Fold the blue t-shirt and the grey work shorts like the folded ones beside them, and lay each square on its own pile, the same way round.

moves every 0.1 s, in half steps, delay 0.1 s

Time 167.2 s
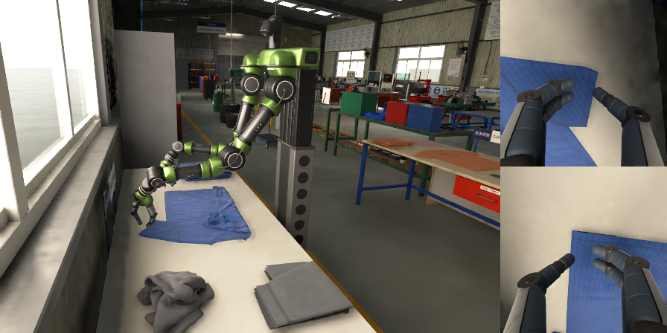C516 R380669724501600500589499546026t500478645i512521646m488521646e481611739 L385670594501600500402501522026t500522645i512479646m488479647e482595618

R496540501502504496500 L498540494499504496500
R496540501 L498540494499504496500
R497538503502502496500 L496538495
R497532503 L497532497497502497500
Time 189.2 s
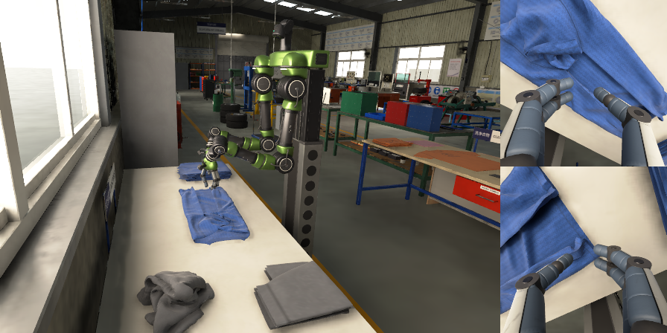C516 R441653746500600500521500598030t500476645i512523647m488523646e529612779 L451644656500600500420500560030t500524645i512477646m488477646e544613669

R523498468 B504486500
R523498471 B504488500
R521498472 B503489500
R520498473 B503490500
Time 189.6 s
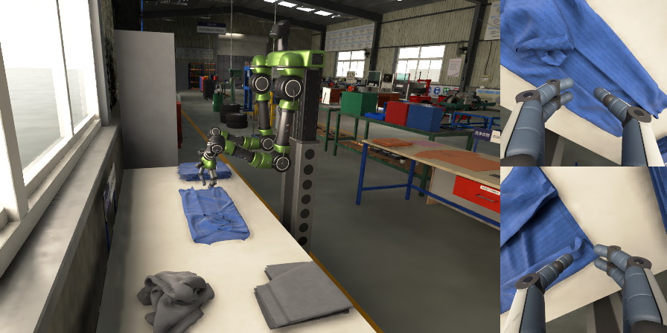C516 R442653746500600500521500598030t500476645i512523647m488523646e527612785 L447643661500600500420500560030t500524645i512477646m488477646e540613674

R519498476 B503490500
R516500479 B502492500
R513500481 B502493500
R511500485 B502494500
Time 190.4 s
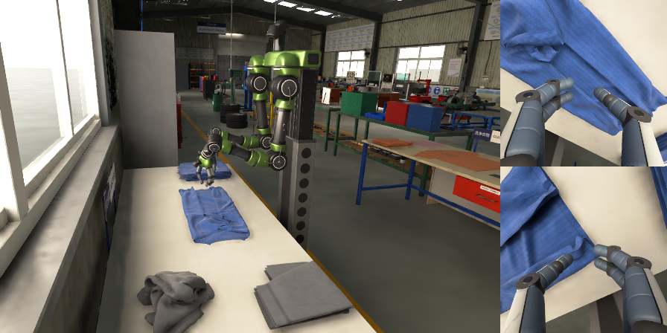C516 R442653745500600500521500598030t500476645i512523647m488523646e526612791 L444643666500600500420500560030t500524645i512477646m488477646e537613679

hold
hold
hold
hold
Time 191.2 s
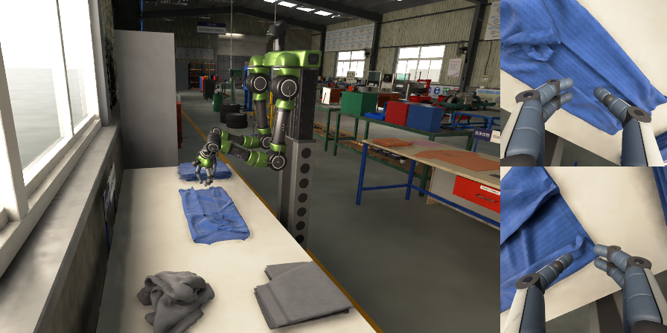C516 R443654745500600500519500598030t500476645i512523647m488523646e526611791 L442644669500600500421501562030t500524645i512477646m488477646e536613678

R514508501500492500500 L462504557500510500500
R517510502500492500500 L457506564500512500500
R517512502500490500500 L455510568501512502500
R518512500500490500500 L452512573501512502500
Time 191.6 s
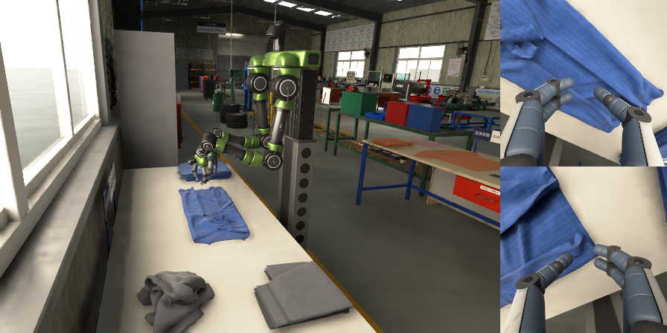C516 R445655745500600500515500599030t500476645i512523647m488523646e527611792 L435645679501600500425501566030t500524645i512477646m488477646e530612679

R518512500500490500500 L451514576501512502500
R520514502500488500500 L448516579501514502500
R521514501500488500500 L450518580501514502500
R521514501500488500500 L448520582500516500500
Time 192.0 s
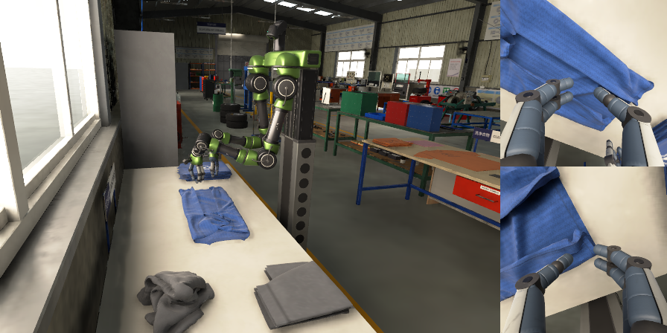C516 R448658745500600500509500600030t500476645i512523647m488523646e529611793 L427648691501600500430500572030t500524645i512477646m488477646e523611680

R521514501498488501500 L449520583500516500500
R521514501498488501500 L451522582500516500500
R521514501500488500500 L452526581501514502500
R521514501500488500500 L454528579501514502500
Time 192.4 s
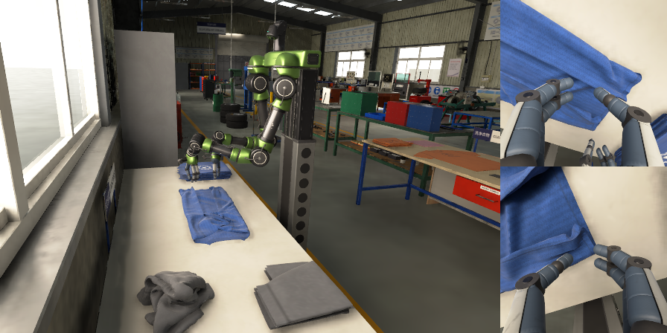C516 R450660745500600500503500600030t500476645i512523647m488523646e531610794 L419651702501600499436501577030t500524645i512477646m488477646e516609682

R520514502500488500500 L456530578501514502500
R520514502500488500500 L459532576501514502500
R518514500500490500500 L463534572501512502500
R518512500500490500500 L465534568501512502500
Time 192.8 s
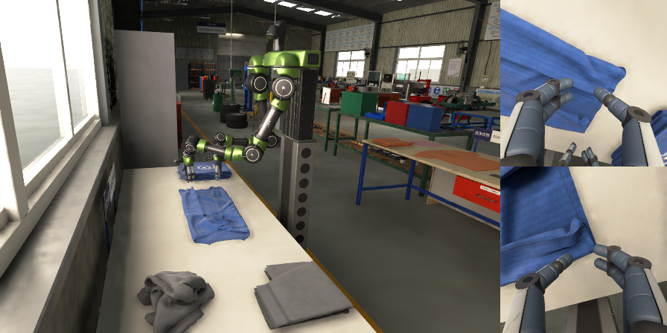C516 R453662745500600500496500600030t500476645i512523647m488523646e533610795 L411657716501600500443501582030t500524645i512477646m488477646e506605687

R517510499500490500500 L468534562501510502500
R516510500500492500500 L470532558501510502500
R513508500500494500500 L475530552501510502500
R511506501500494500500 L479524543
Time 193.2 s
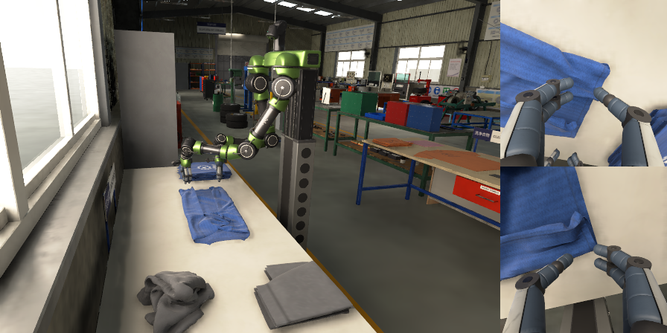C516 R456664745500600500491500600030t500476645i512523647m488523646e534609796 L406662726500600500447500585030t500524645i512477646m488477646e499601691

L486516527498506501500
L494508515
hold
R502500499
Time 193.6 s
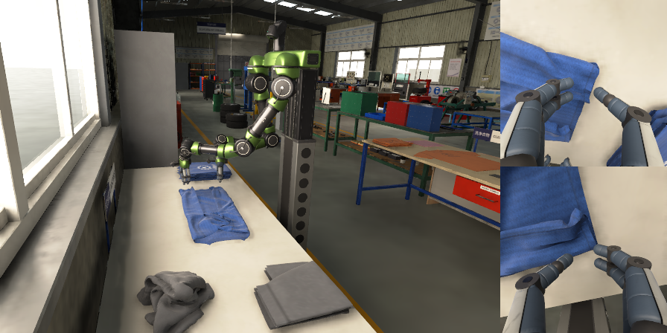C516 R456665745500600500489500599030t500476645i512523647m488523646e534609796 L404665729500600499450501586030t500524645i512477646m488477646e496599693

hold
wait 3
R502504499498500501500 L503506500
R501512502497500500500 L501512502499500498500
R500520503496500501500 L503520503496500498500
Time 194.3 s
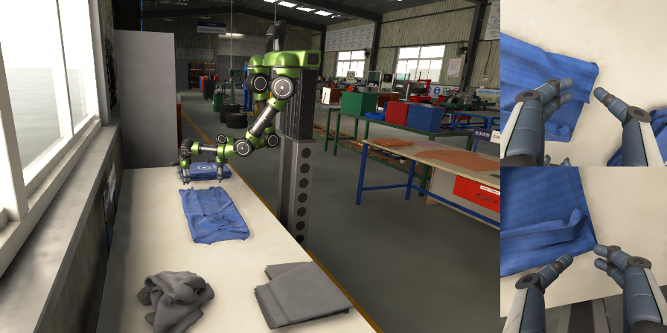C516 R456665745500600500489500599030t500476645i512523647m488523646e534609796 L404665729500600499450501586030t500524645i512477646m488477646e496599693

R498528504494500499500 L502526506495500497500
R497532505494500499500 L504530507492500496500
R495536507492500499500 L504534507491500495500
R495538507492500499500 L504536507491500495500
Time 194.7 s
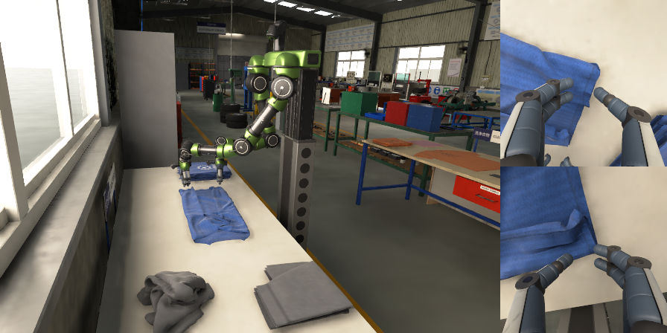C516 R456670746500600497489503599030t500476645i512523647m488523646e535609794 L404670730502600496450504586030t500524645i512477646m488477646e493597695

R494538505492500499500 L505538506491500495500
R495536504493500501500 L504536507492500496500
R497534505493500501500 L505534506492500496500
R498528504 L502528506495500497500
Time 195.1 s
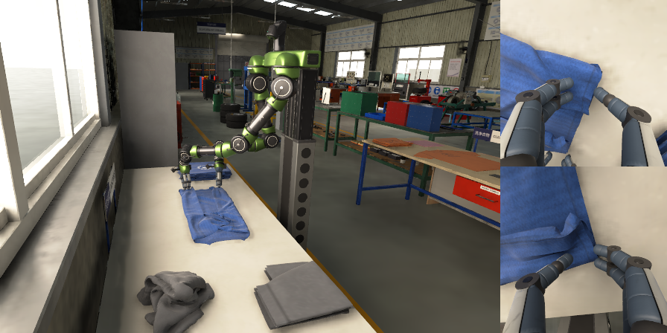C516 R454676747501600492489508599030t500476645i512523647m488523646e534610792 L404676731505599491450510586030t500524645i512477646m488477646e490594697

R498524504496500501500 L505522503495500497500
R500516503497500500500 L503512503
L504506502
Rm500501501
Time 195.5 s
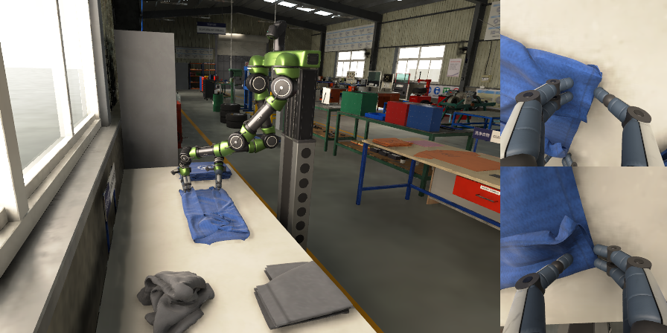C516 R454679747501599490489510599030t500476645i512523647m488522646e534610792 L404679732507599488450514586029t500523645i512477646m488477646e487592699

R502502499
Rm500502502
Rm500503502 Lt500502501
L503502497t500501500
R503504497t500507498i500494498m500497499 L505502496t500495499i500505499m500505499
R502504496t500515495i500488497m500490498 Lt500488496i500510497m500510497
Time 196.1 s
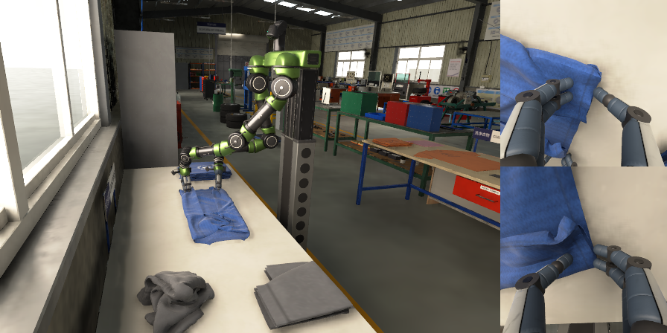C516 R454679748501599490489510599030t500476645i512523647m488521646e534610791 L405679732507599488450513586029t500523645i512477646m488477646e487592699

R503504495t500524490i500481494m500482494 L505502493t500479491i500517494m500517494
R502500493t500526487i500479492m500480492 Lt500475488i500521492m500521492
R503500495t500516493i500485495m500486495 L503498495t500483492i500515495m500515495
R503498495t500506499i500492498m500494499 L506498495t500490496i500511497m500510497
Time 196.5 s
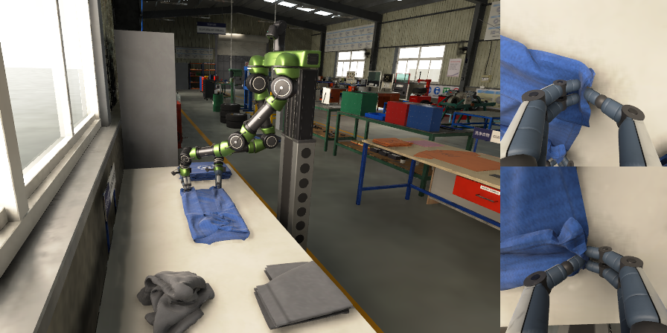C516 R454680747501599490489510599000t500495638i512509642m488507641e533610792 L405680731507599488450514586001t500507639i512489643m488489643e488593698

R503498495t500501501i500496499m500498501 Lt500492498i500509498m500508498
R503500495t500500502i500497500m500499501 L506500495
R502500493t500498502i500498500m500501501 L506500495m500508497
R502500493 L505500493t500490496i500510496m500510496
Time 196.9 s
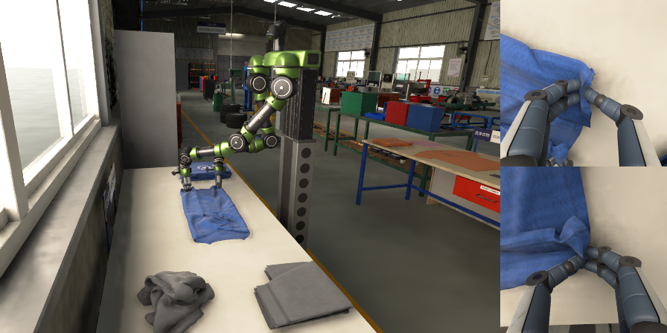C516 R454680746501599490489511599000t500494641i512509644m488507643e533610792 L405679731507599488450514586002t500508641i512489644m488489644e488593698

Rt500499501i500499500m500501501 L505500493m500510497
R503500495t500501501i500497500m500499501 Lt500487494i500513495m500512495
R503500495t500510495i500490496m500492497 L505500496t500480489i500518492m500518492
R502500493t500521488i500482491m500483492 L505500496t500479488i500520491m500519491
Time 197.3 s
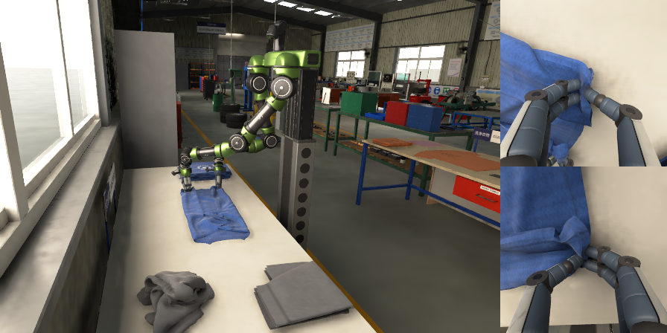C516 R454680745501599490489511599000t500493642i512508645m488507644e533610792 L406679730507599488450514586001t500508641i512489645m488490644e489594697

Rt500522486i500480490m500482490 L505502496
Rt500521487m500483491
Lt500479488m500519491
L503500497
hold
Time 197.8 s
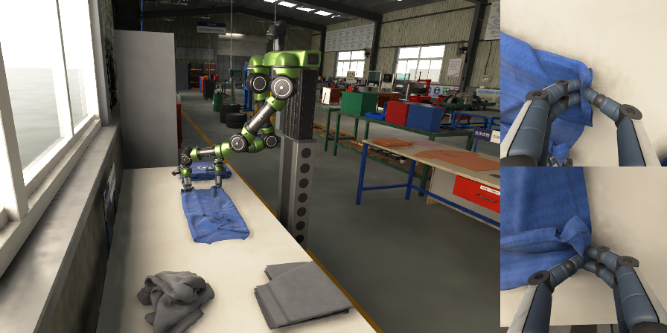C516 R454680745501599490489511599000t500495641i512508644m488505643e533610793 L406679730507599488450514586001t500508641i512489645m488491644e489594697

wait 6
R503488495 L505488496
R504474492 L505474493501500502500
R505460491503500500500 L507460489
R507452489 L507450486504500502500
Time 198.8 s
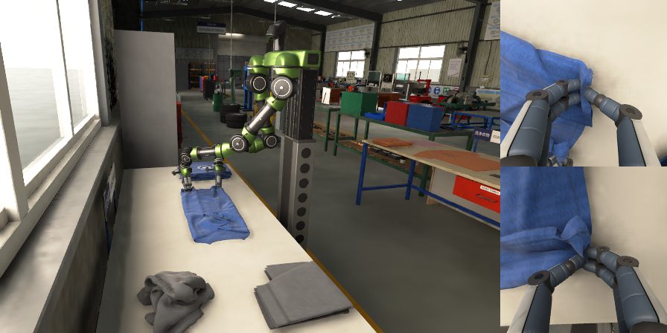C516 R454678744501599490489510599000t500495641i512507644m488505643e533610793 L406678729507599488450514586001t500508641i512489645m488491644e492596696

R507444486503500500500 L506444485i500521490
R507442484503500500500 L506442482504500502500
R508438481503500500500 L508438481
R508436478503500500500 L508436478504500502500
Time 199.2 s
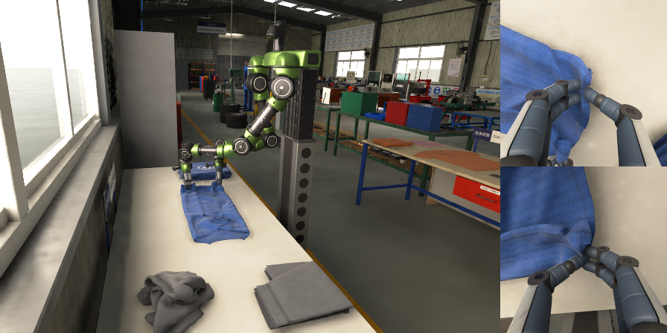C516 R455669742501600491489509599000t500495641i512507644m488505643e533610795 L407669727505599490450511586000t500508641i512489645m488491644e495599694

R509434477503500500500 L509432477504500502500t500478488
R511432473503500500500 L510432474504500502500
R511432470506500501500 L511430470504500502500
R512432467 L512430467504500502500t500478487m500520490
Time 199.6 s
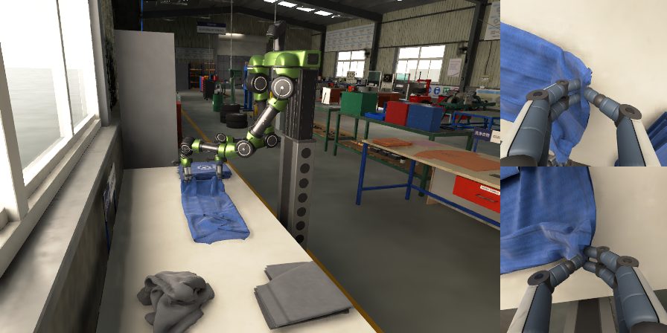C516 R456660739501600493489507599000t500495641i512507644m488505643e532610796 L408660724505600492450509586000t500507641i512489645m488491645e498601692

R512432467 L513432466504500502500
R512434464503500500500 L512434464504500502500
R514436463503500500500 L512436461504500502500
R514438460503500500500 L514438460504500502500
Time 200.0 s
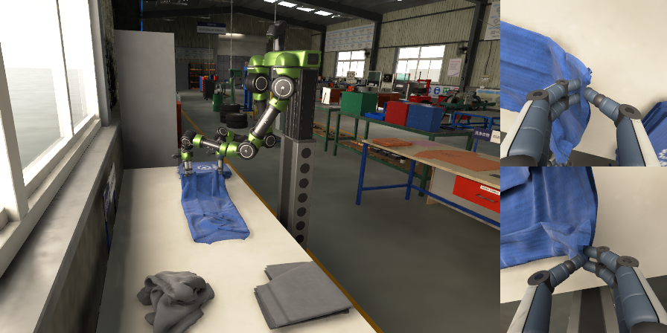C516 R457648733500600495489505599000t500495641i512507644m488505643e528611797 L410648718503600495450506586000t500507642i512489645m488491645e501603689

R515440459503500500500 L515440459504500502500
R514444457503500500500 L515444459503500503500
R516448456504500499500 L514448457503500503500
R514452457 L515450459504500502500
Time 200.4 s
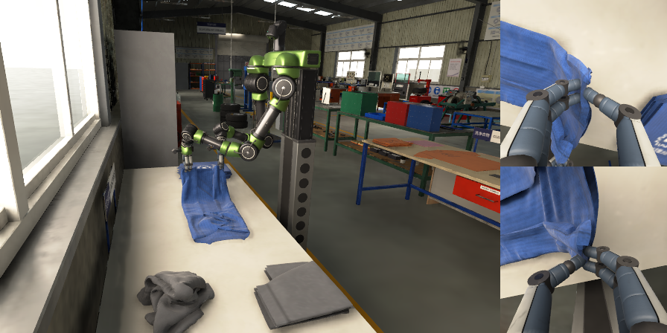C516 R459639727500600497489503599000t500495641i512507644m488505643e522612795 L412639712501600497450503586000t500507642i512489645m488491645e503604686

R515454459503500500500 L515454459
R515458459503500500500 L515458459504500502500
R515462462 L515462462
R513468466 L513468466
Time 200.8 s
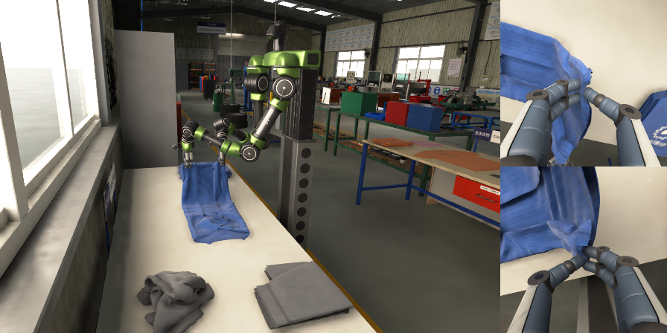C516 R461632720500600499489501599000t500495641i512507644m488505643e516613792 L414632705500600499450501587000t500507642i512489645m488491645e504604683

R509478477 L511478475
R507488486 L506486485
R503494495 L503494495
hold
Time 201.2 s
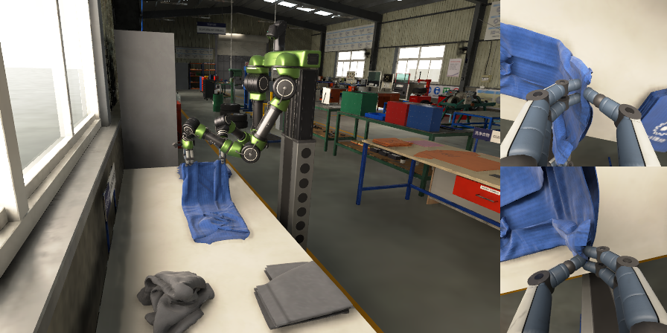C516 R463629717500600499489501599000t500495641i512507644m488505643e514613790 L415629701500600500450500587000t500507642i512489645m488491645e504604682

hold
hold
hold
R503500500501500502500 B500501500
B500508500
